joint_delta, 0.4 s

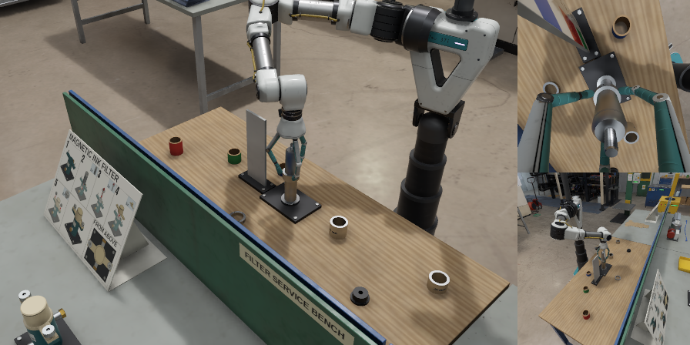R joints 105 68 -123 114 -94 70 109, 408 -293 951, 1 0 -100, -44 90 0, 51, tips 0 -28 197, 33 19 200, -23 17 199. Torso joints 450. Base. Camera 1525 459 1968, -63 -49 -60, -61 79 -1

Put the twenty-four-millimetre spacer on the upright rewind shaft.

R483570493637268433645487t500499501i494497499m499500500 B500500500
